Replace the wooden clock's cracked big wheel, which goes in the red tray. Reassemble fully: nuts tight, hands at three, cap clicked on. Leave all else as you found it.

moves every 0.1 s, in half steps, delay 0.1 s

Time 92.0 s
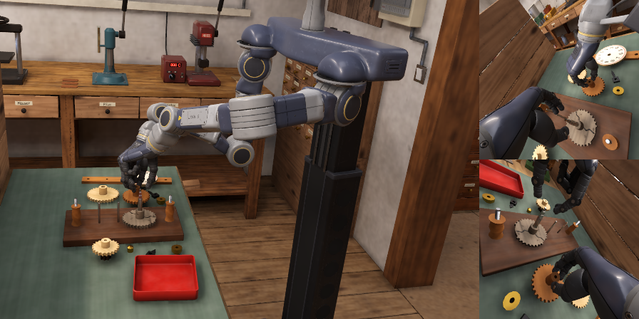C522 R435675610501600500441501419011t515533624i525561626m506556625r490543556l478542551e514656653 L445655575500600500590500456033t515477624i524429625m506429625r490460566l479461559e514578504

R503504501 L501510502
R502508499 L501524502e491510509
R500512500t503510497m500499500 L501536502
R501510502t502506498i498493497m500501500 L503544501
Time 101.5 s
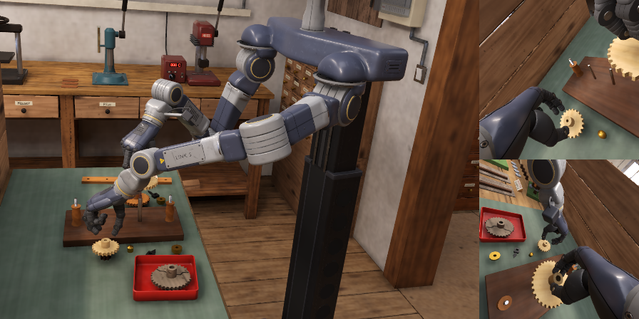C522 R444648575500600500442500419016t515530624i524560626m506562625r490542556l478541551e489649644 L430670534500600500598500481031t515476624i524431626m507430626r490460566l478461559e521588498

R504506500
R506514499497500499500
R504520500
R501524502
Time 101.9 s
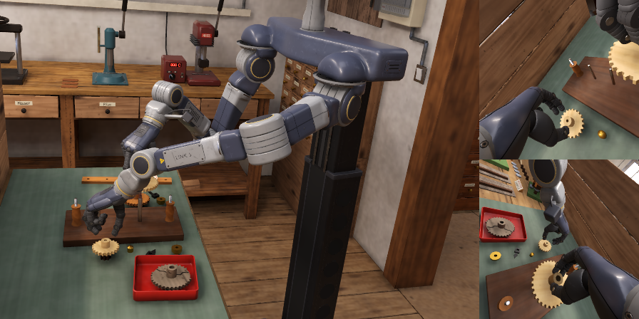C522 R445650574501600498442499419016t515530624i524560626m506562625r490542556l478541551e492650645 L430670534500600500598500481031t515476624i524431626m507430626r490460566l478461559e521588498

R501530502
R501538502
R503546501
R503550501
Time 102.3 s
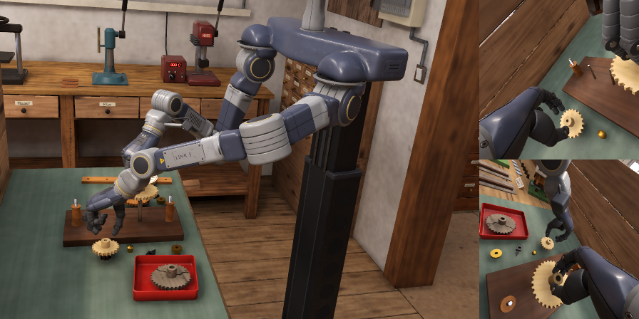C522 R445657574501600498442499419016t515530624i524560626m506562625r490542556l478541551e497652647 L430670534500600500598500481031t515476624i524431626m507430626r490460566l478461559e521588498

R502552504
R502554504
R503552501
R503548501
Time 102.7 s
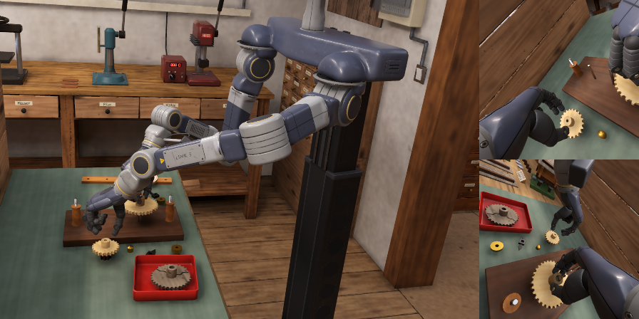C522 R445669575501600498442499419016t515530624i524560626m506562625r490542556l478541551e504654649 L430670534500600500598500481031t515476624i524431626m507430626r490460566l478461559e521588498

R501536502
R501524502t501510498i499494498m500496499r500501499
Rt500503499i500498499m500499499r500501500
R501502502500502500500t500499500i500501500m500501500r500499500
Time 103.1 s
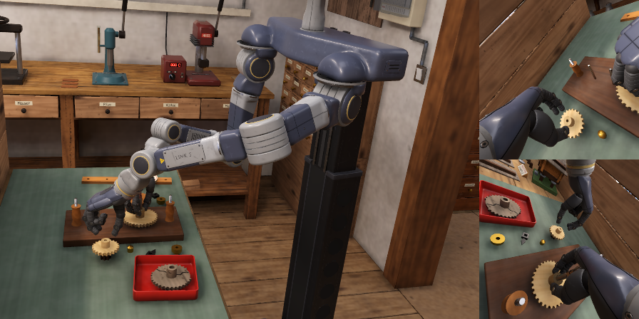C522 R445677575501600498442499419017t515530624i524561626m506562625r490542556l478541551e507655650 L430670534500600500598500481031t515476624i524431626m507430626r490460566l478461559e521588498

Rt500498500i500502500m500502500r500499500
R503496501t500497500i499503500m500503500
R503482501t500496500i500504500m500504500
R503464501t500494500i500509500m500506500r500499502l500499501
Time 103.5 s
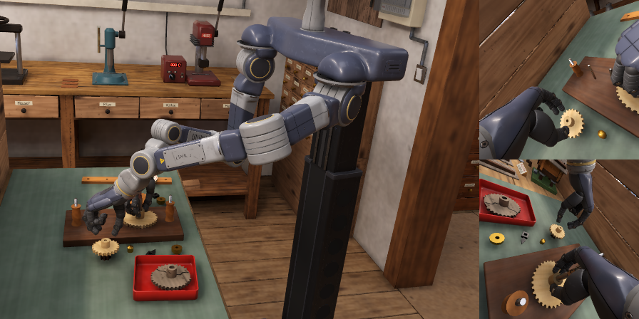C522 R445676575501600498441499419023t515527624i524563625m506565625r490542556l478541551e507655650 L430670534500600500598500481031t515476624i524431626m507430626r490460566l478461559e521588498

R501440502t500497500i500507500r500499506l501498505
R501422502r500499505l500499504
R501416502l500499503
R501420506t500501500i500499500r500500505l500500504e447482488
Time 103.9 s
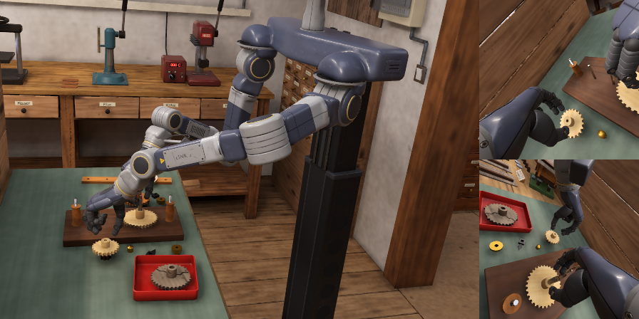C522 R445662575501600498441499419033t515523624i524571626m506570625r490540561l478540555e499653647 L430670534500600500598500481031t515476624i524431626m507430626r490460566l478461559e521588498

R492444538t500506500i499497500m500498500r500500504e469490505
R482470572t500501501i500498500m500499501r500500504l501500503
R480490593502500499500t500504500i500497500m500498500r500500501l501500501
R478500603503500501500t500498500i500501500m501500500
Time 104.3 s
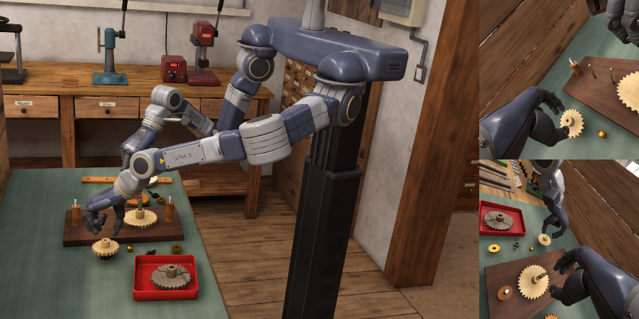C522 R442652585501600498441499419028t515526624i524569626m506569625r490540566l479539559e497652650 L430670534500600500598500481031t515476624i524431626m507430626r490460566l478461559e521588498

R475512602i500501500
R477528592m500501500
R484556571502498499500
R490578547
